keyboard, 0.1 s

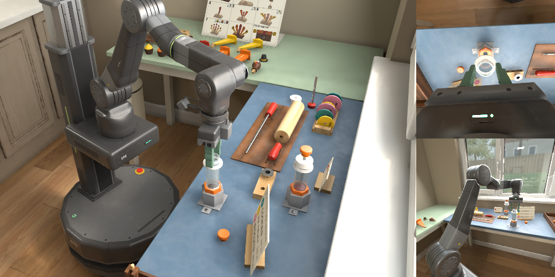R 14 688 869, 0 100 0, 35 0 94, 46. Camera 852, 0 58 81, 100 0 0

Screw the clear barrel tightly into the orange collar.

> r1 q11
